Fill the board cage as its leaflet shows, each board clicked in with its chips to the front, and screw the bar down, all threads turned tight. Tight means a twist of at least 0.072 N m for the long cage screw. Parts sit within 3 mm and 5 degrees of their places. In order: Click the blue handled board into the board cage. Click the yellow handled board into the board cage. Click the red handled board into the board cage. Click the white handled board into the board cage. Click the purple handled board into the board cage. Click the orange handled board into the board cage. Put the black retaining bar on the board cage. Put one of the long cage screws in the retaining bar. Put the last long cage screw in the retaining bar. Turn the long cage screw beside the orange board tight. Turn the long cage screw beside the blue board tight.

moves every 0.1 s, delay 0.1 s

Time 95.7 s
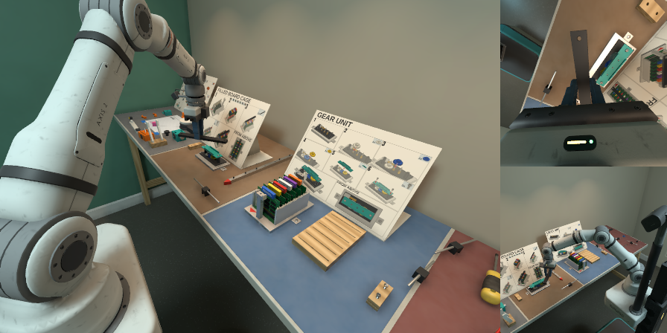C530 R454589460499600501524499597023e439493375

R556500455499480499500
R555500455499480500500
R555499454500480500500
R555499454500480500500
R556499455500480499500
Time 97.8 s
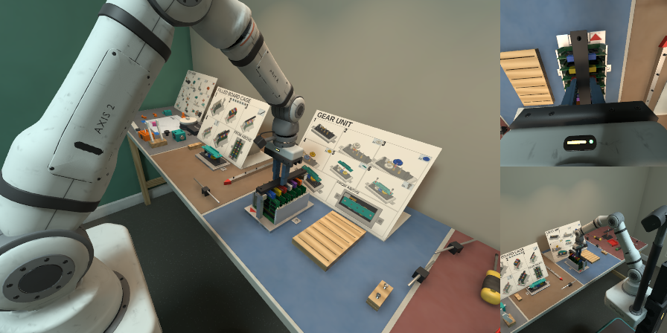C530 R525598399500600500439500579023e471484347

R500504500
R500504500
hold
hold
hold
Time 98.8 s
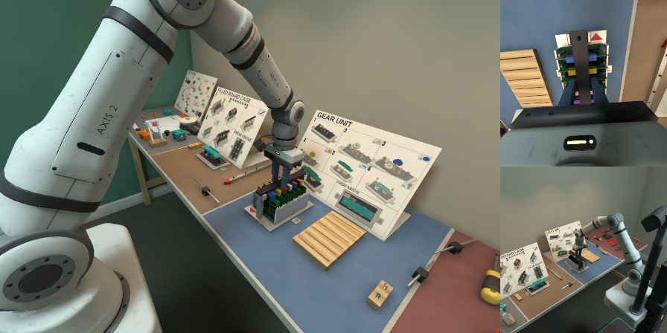C530 R525600399500600500439500579030e471485348

R500489500
R504481494500496500500
R511476483500491500500
R521480468500484500488
R531489454500476500500
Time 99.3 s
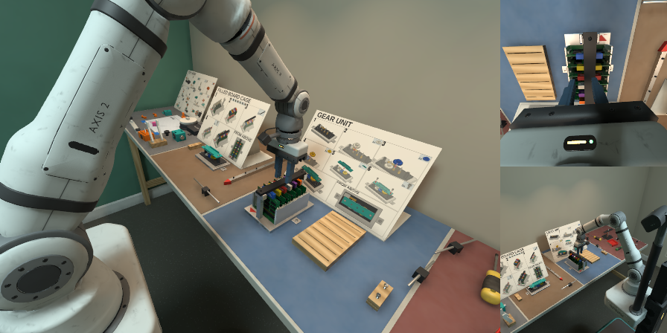C530 R528593395500600500432500574030e470482344

R538497445500471501500
R540500442500469500500
R540500441500468500500
R539500442500468499500
R540500442499469499500
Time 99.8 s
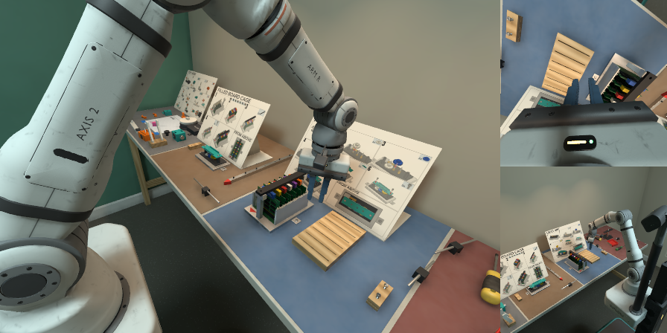C530 R546591366499600501405499530018e476481332

R540500442499469499500
R540500441499468500500
R540500441500468500500
R538510445500470499500
R533525452500474499500
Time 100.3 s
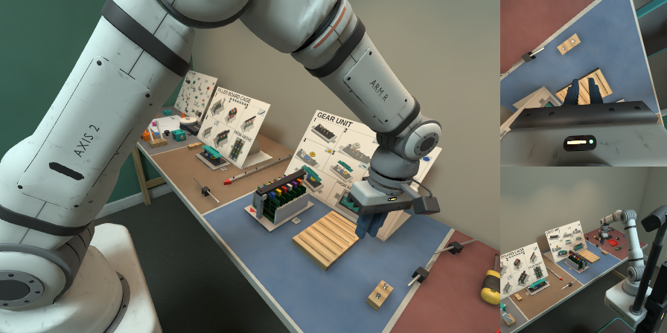C530 R566591336499600501403500476018e487485320

R524540465499481500500
R513549481499490500500
R504545494499496499500
R501533500
R500518501
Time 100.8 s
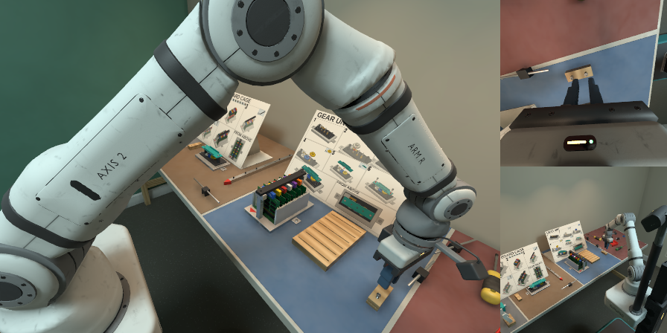C530 R574611323500600500411500454018e500496314

hold
hold
hold
R500500500
R499502499
R496504497
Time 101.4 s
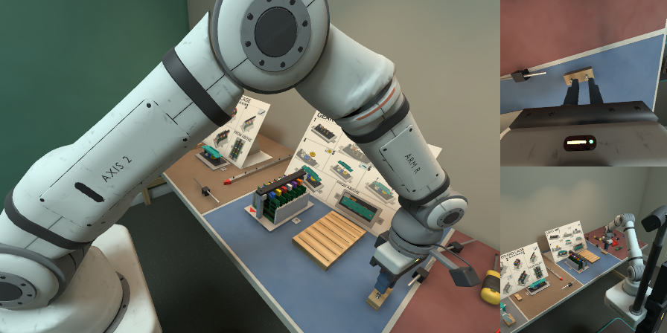C530 R574614324500600500411500454018e502498315

R495508497
R497511498
R499513499
R500511500
R500507500
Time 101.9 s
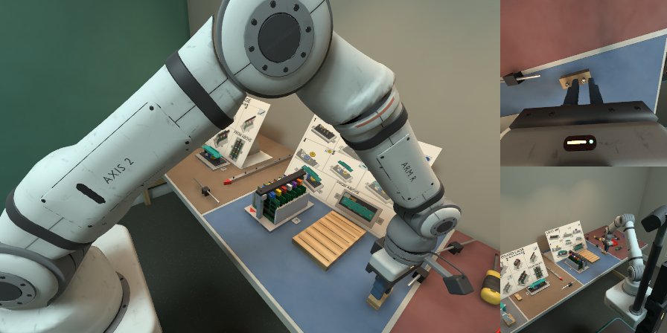C530 R573619323500600500411500454018e503499314

hold
hold
R500499500500500500482
hold
hold
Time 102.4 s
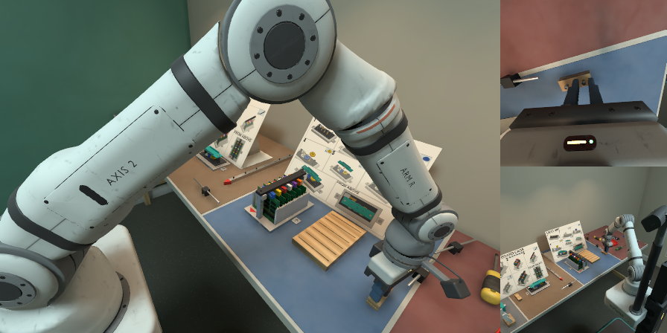C530 R573620323500600500411500454013e503500315

hold
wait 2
R499494500
R499487500
R500476500
R500467500
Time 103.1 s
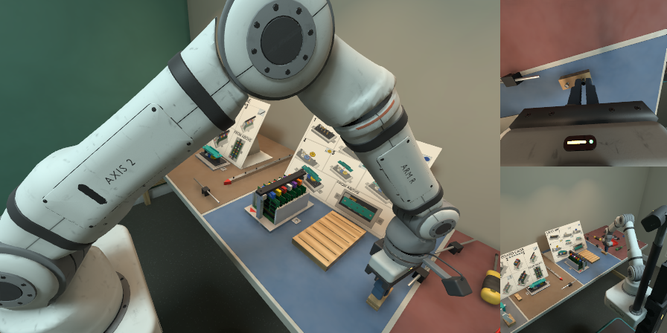C530 R573618323500600500411500454008e502498314

R498453502500498500500
R493444506500495500500
R483443516500488500500
R471452528500479501500
R461470539500471501500
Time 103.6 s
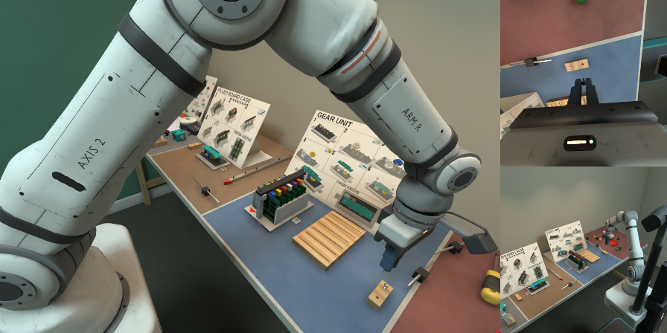C530 R570595326501600500415501447008e491487314

R454486545500467501500
R452496547500465501500
R451499548501464500500
R451500548501463500500
R450500548501463501500
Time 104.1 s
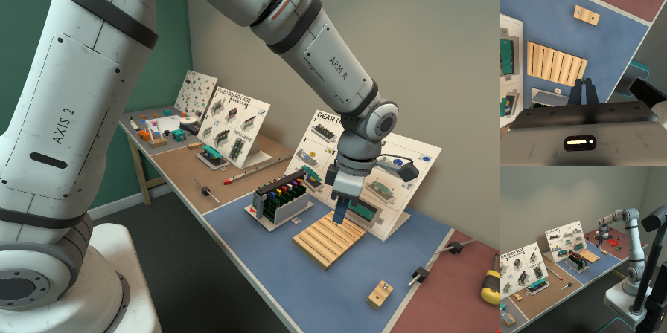C530 R548587348500600500457500410008e474477322

R451500548500464501500
R451500548500464500500
R452500548501464500500
R453501546501465501500
R459504540501470501500
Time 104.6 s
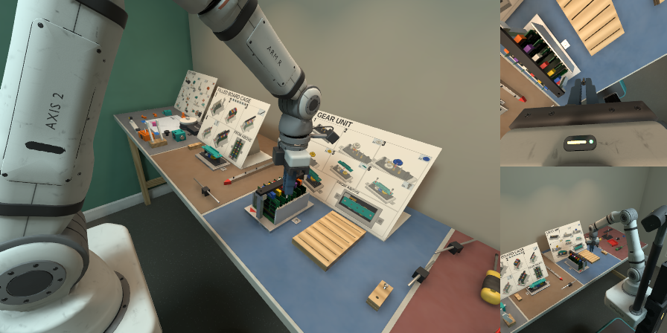C530 R523586373501600500520499402008e462473330

R468509532500476501500
R481513520500486500500
R493514509501494500500
R498510502
hold
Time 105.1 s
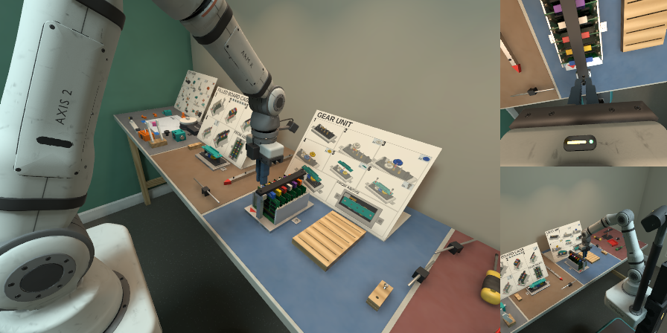C530 R510591387500600500553500415008e458474336

R500500500
hold
hold
hold
R500501500
R500502499
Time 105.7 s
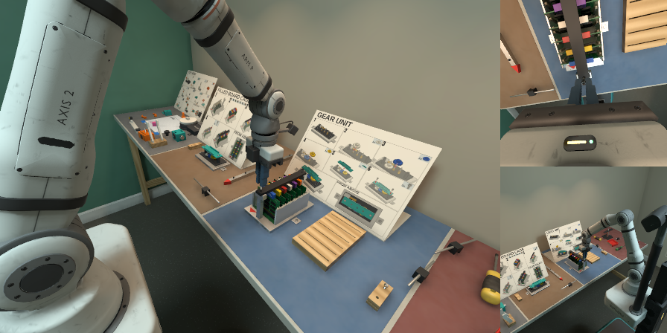C530 R510592387500600500553500415008e459474337

R500504499
R500506500
R500507500
R500507500
R500506500
